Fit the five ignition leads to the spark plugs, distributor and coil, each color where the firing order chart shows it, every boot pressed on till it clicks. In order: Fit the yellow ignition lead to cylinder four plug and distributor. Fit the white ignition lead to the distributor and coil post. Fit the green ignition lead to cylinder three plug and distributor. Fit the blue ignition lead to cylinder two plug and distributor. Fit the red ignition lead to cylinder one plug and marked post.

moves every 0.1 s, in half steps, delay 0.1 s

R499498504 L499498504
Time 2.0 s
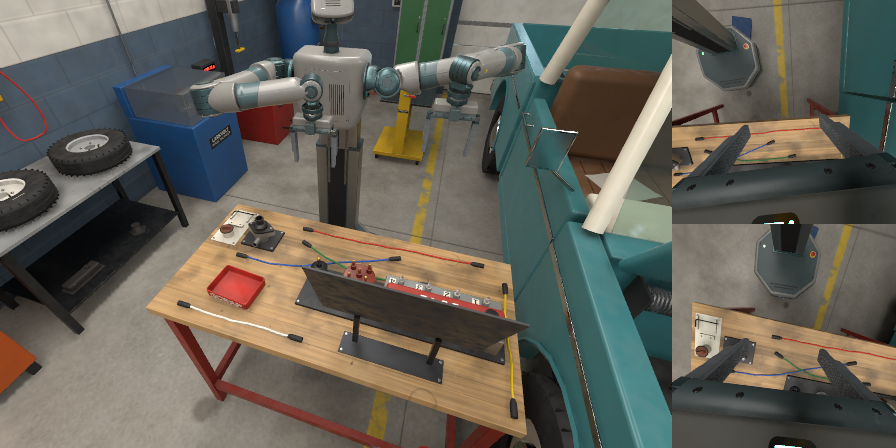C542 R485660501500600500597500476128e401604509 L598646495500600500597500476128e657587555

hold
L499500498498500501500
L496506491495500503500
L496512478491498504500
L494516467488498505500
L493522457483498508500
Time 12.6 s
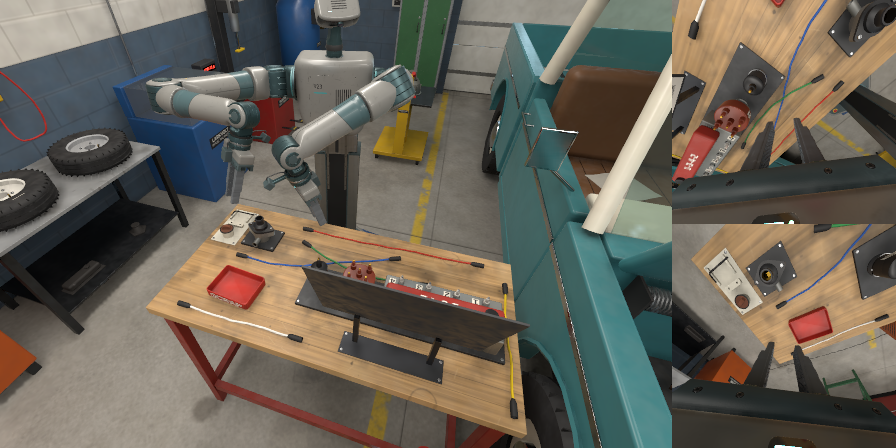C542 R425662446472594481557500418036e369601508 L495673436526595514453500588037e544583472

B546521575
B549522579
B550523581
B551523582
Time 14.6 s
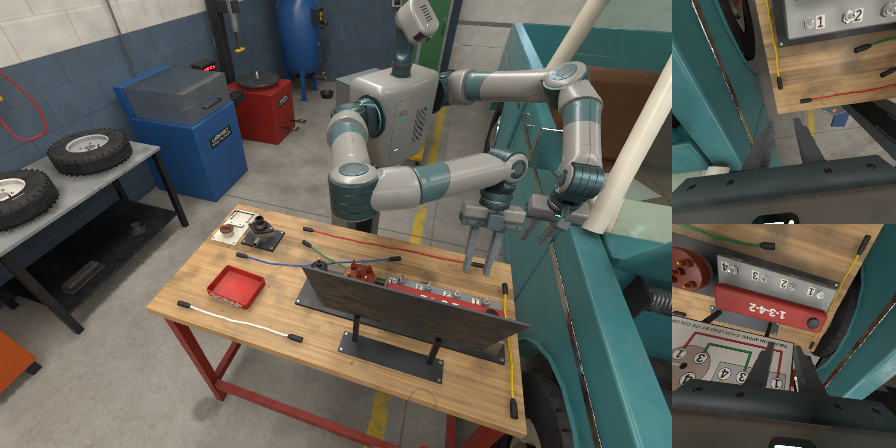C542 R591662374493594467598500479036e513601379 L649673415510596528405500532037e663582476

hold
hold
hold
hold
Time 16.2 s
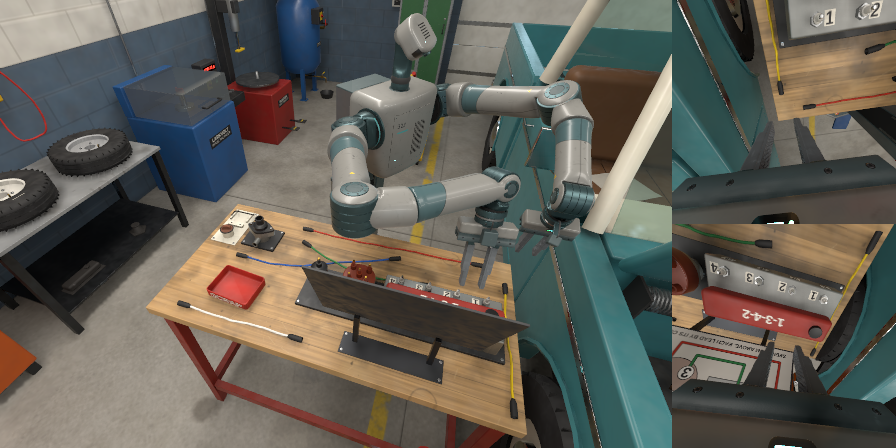C542 R591674374493594467598500479036e513612379 L649685415510595528405500532037e663594475

hold
L499498504
hold
hold
R511506480 L495508486507500498500
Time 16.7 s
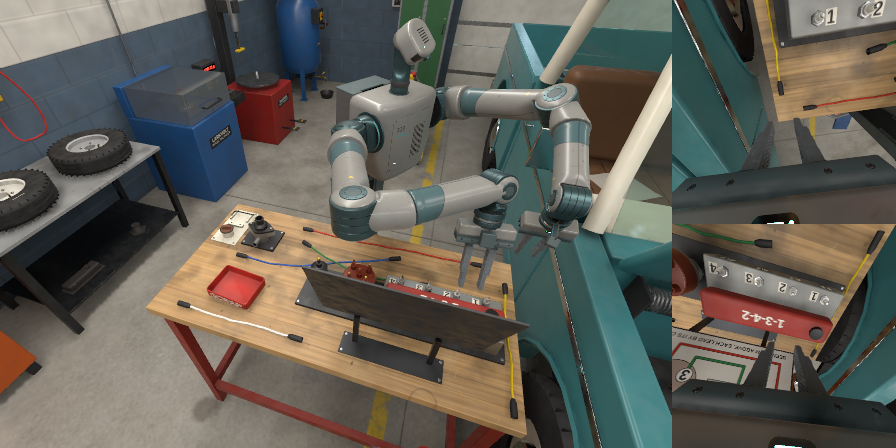C542 R591676374493594467598500479036e513615379 L649687415510596528405500532037e663596476

R524514457 L493518471514500495500
R543526427 L490538466516500494500
R555538405498502501500 L491554471516500496500
R563550395496502501500 L497566487511500497500
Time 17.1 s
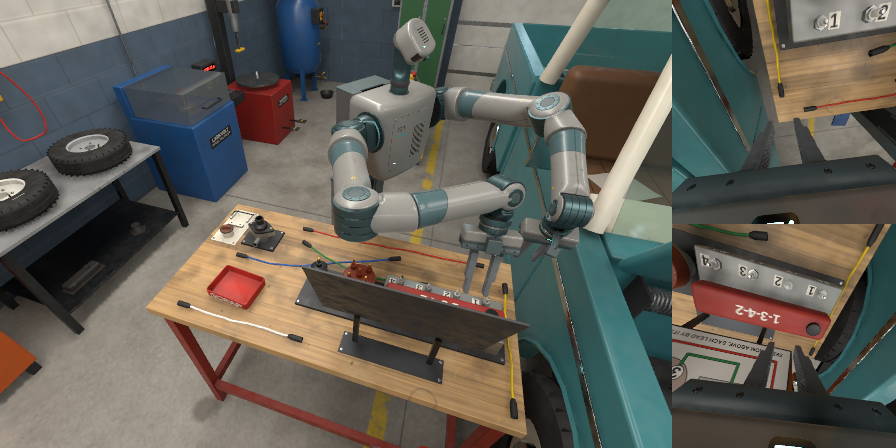C542 R594678368493594467598500479036e515616379 L648689411511594533405500532037e657603470

R566556393491504502500 L502570501
R563564397489504501500 L505572512e499564487
R557570397487504501500 L504572518e512564495
R545576394487506501500 L503574519
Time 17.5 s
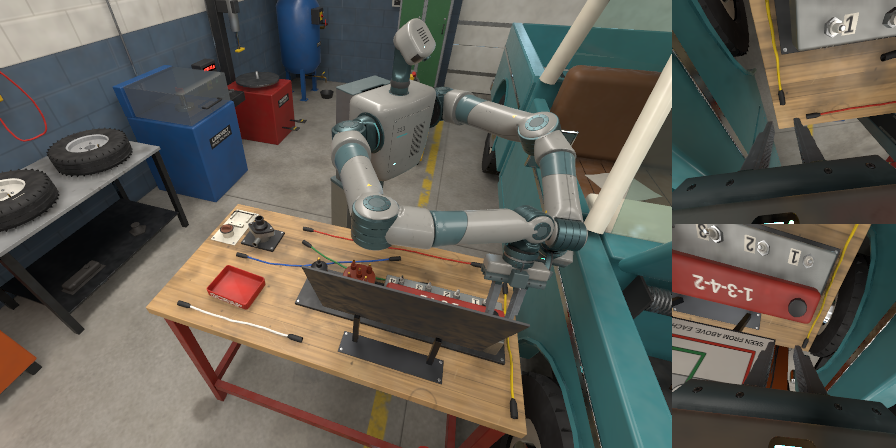C542 R605687350491593465597501477036e526621379 L648701409512592538405499531037e652613465

R531580390485506502500 L504574518
R519584389483508502500 L506572518
R516588395482508504500 L505570520
R524596411482508504500 L506564518
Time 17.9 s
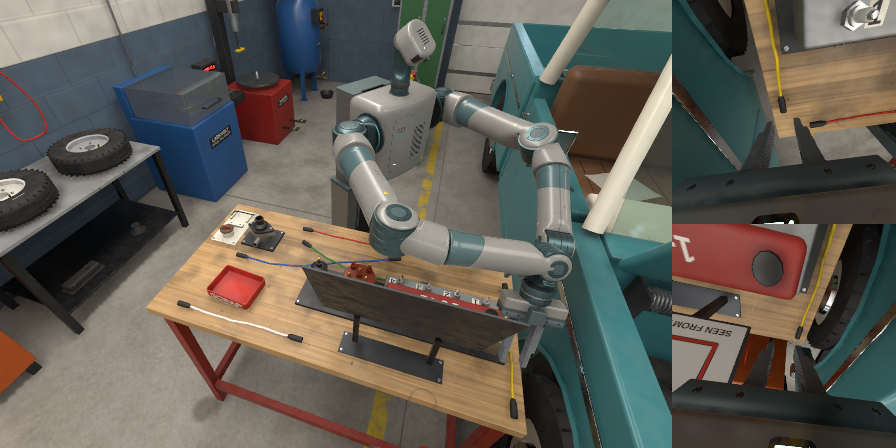C542 R611700332488591460596501473036e537629380 L649713412512592538405500532037e655622465

R533600432482508504500 L504552516
R535594462 L503534511500500500500
R531578485
R519550499494500500500
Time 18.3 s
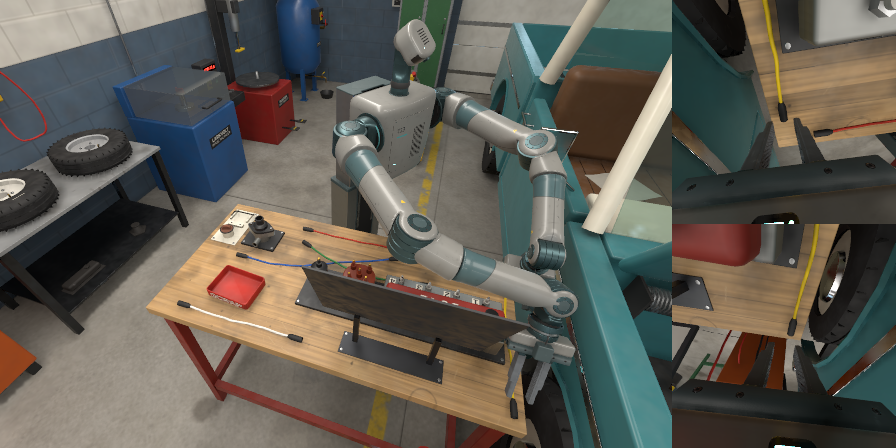C542 R615716319484587454595501468036e550639384 L650723414512592538405500532037e657627466

R509524505
hold
R501500504
hold
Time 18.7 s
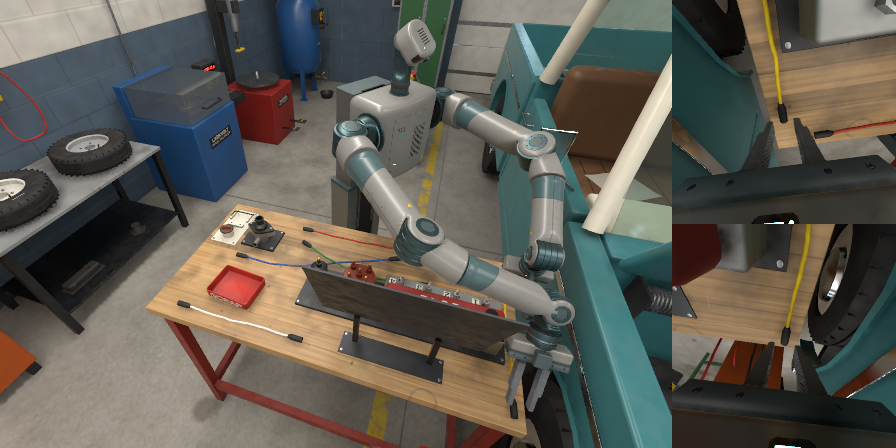C542 R618723319483586452595500468036e553643386 L650724414512591539405500532037e656627466

hold
R500516500501500498500 L501516504
R500534500502500499500 L501532504e495548497
R498546499 L501546504e494560498
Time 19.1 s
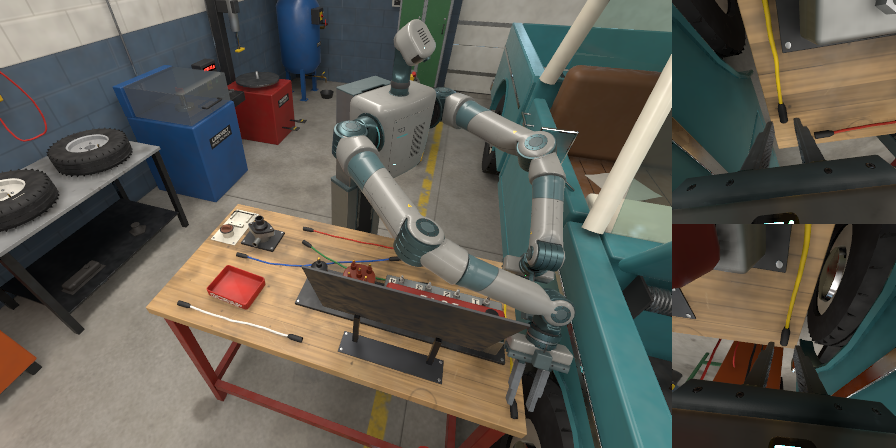C542 R618724319484586451595500468036e554644386 L650724414512591538405500532037e656628466

R500544500 L501546504e490552497
R499532502 L501532504e490536497
hold
hold
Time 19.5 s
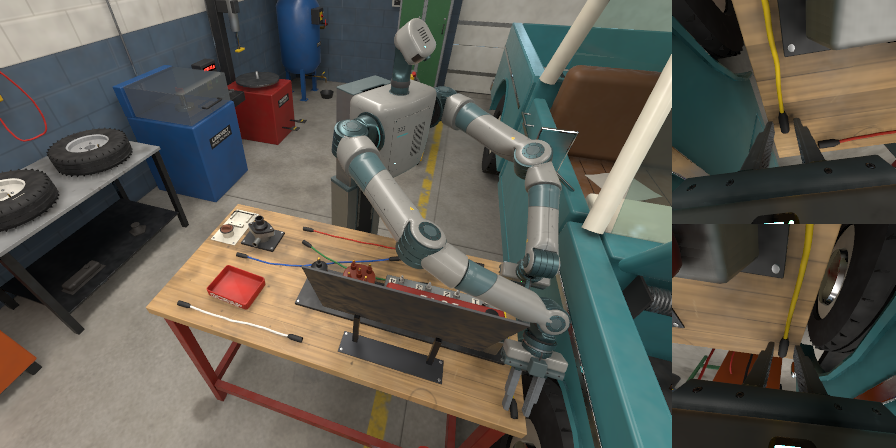C542 R618731318484587453595500468036e556648388 L650731414512591539405499531037e656635466

hold
hold
R499498504500500500464 L501500502500500500463
hold
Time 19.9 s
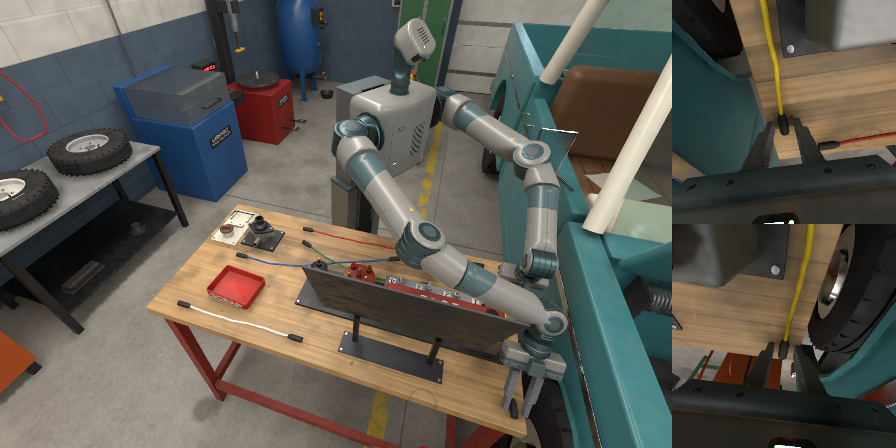C542 R618732318484586452595500468036e556648388 L650732414512591539405500532037e656635466

hold
hold
R499492502 L499492502
R498480499 L496482501
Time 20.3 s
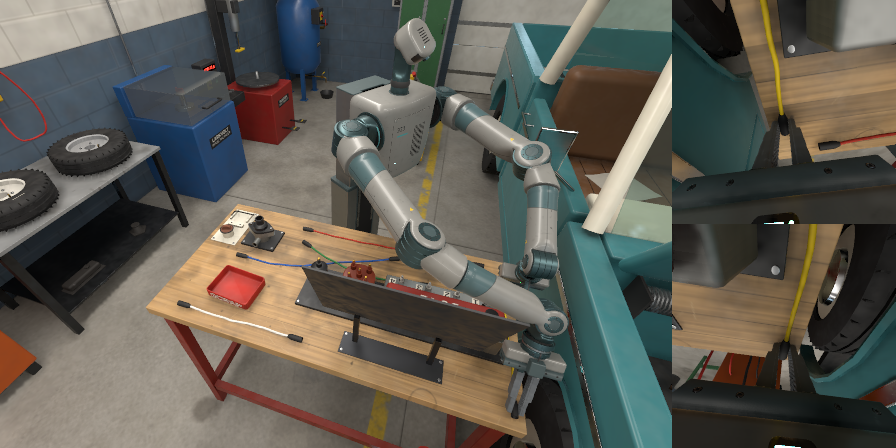C542 R618732318484587453595500468017e556648388 L650732414512591539405500532017e656636466

R497458495500498500500 L493460496
R496430491 L488432493500498500500
R495402486500496500500 L484404490500496500500
R494382484500496500500 L480384489500496500500
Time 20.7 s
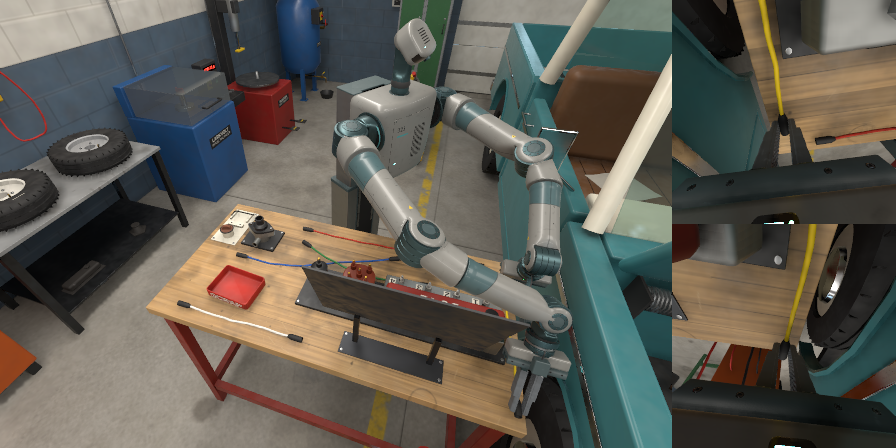C542 R617725317484587452595500469017e554645387 L649725413512591539405500531017e656633465

R496370484500494500500 L480372489500496500500
R495364486 L480366490500494500500
R496364491500496500500 L481364495500494500500
R499364496500494500500 L482364499500494500500
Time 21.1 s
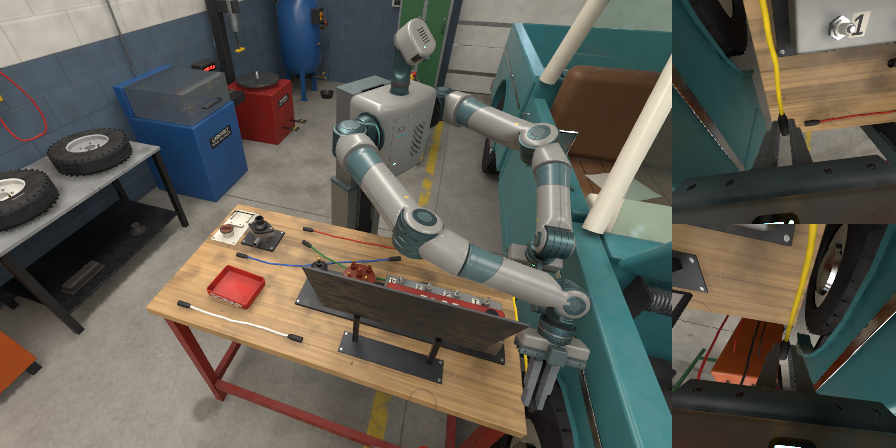C542 R617705314486587452596500472017e551635384 L645705410512592539404500529017e655621465

R500362500 L484364506500494500500
R502362507500494500500 L486364513
R505362512 L489364518502494501500e488424513
R506362518499496502500 L490364522e489424518
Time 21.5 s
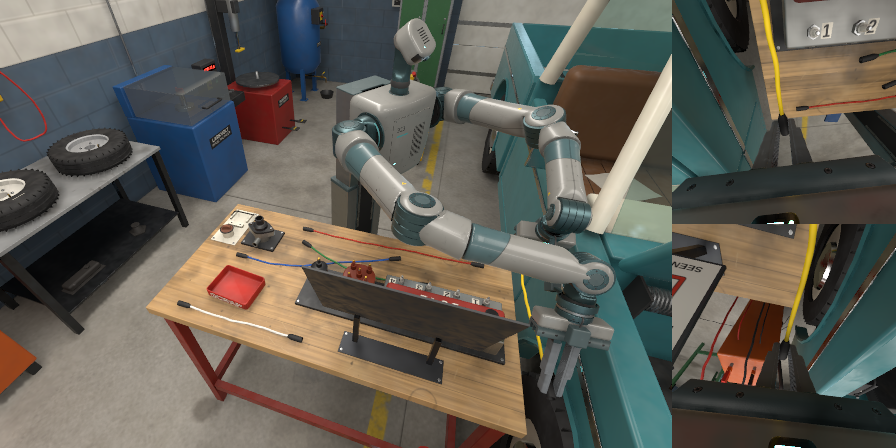C542 R617683313488587452597499475017e548623384 L643683411511592539403500526017e655608467

R507368520499496502500 L491368525502494501500
R507378520500496500500 L493380525
R507400520500496500500 L496400524500496500500
R504426516 L497428518e489462510
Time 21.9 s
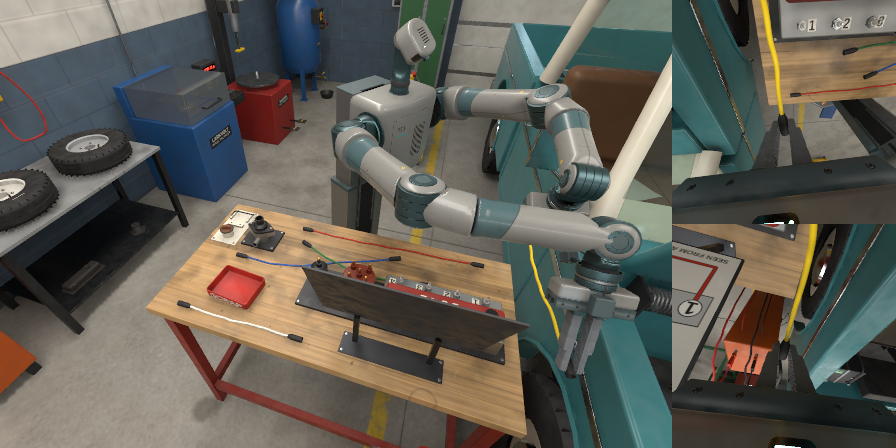C542 R618662316489587451597500477017e548611385 L641662414509591539403500523017e654595471

R503454511 L497454512500498500500e486476505
hold
L498490506
hold
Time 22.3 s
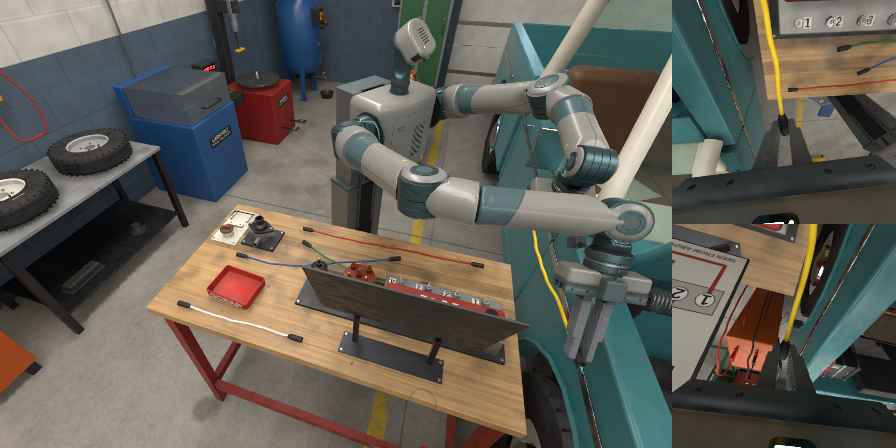C542 R619655317489587451597500478017e549606386 L641655415509591540402500522017e653588473

hold
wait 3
R498496506
hold
hold
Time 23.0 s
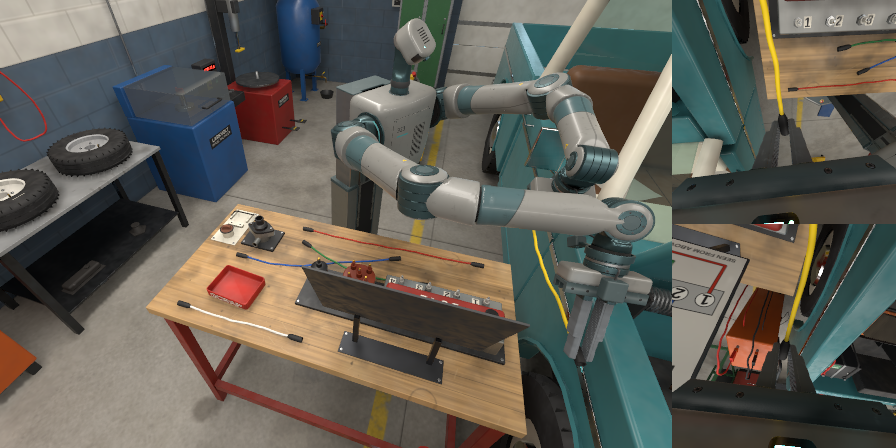C542 R619655317489587451597500478017e549606386 L641654416509591540402500522017e653588473

hold
B497501500
B488504499
B475509497
B463514496
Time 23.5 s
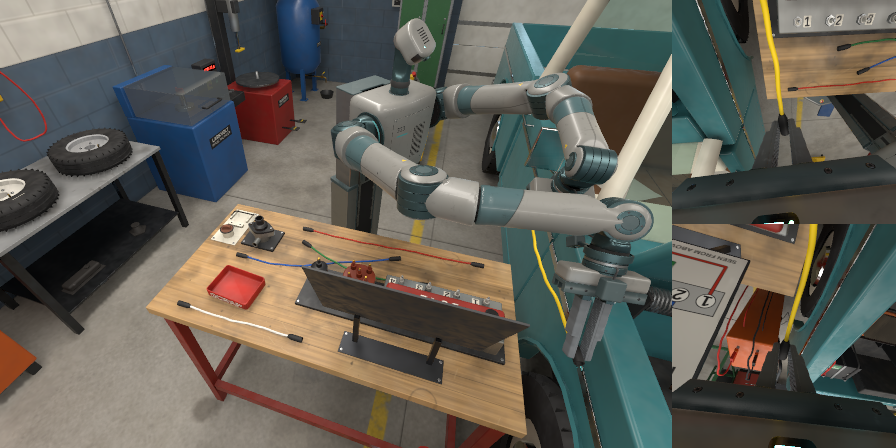C542 R618655318489587452597500478017e548606388 L641655416509591540402500522017e652588475

B453518495
B445520494
B441521494
B441522494
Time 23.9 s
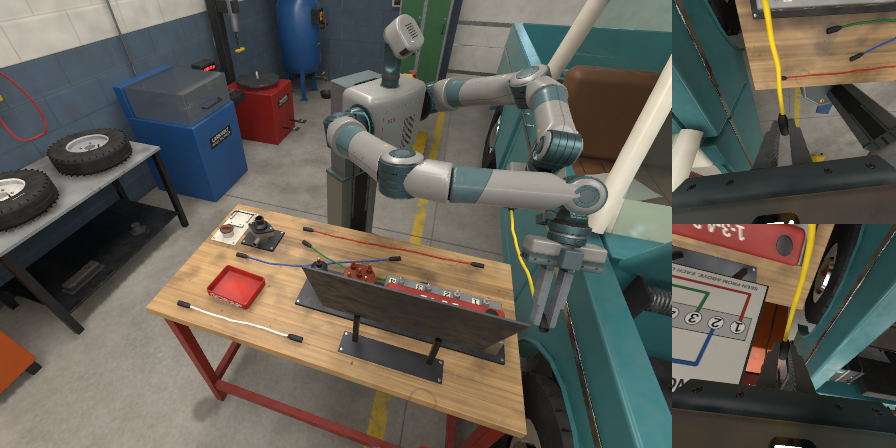C542 R610654334488586451597500477017e539606407 L633654432510591540403500523017e645587493

B444521494
B450518494
B459515496
B470511497
